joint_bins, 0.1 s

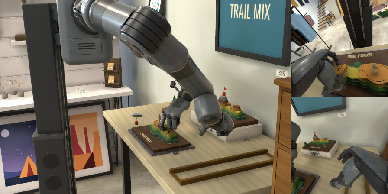R joints 43 78 -82 113 128 -3 -8, 461 -165 120, -16 65 -74, 97 24 0, 64, tips 17 6 124, 27 87 125, 6 87 125, -13 41 66. L joints 40 36 -70 101 86 -74 -69, 342 25 58, -10 13 -99, 70 71 3, 14, tips 18 -25 107, 26 -66 109, 6 -45 65, -14 -43 58. Torso joints 835. Base. Camera 111 -1261 566, 10 96 -27, 99 -11 -3

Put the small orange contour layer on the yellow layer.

128 128 128 128 128 128 128 170 128 128 128 128 128 128 128 128 128 128 128 128 128 127 128 127 128 129 127 26 128 128 128 128 128 128 128 128 128 128 128 128 128 128 128 128
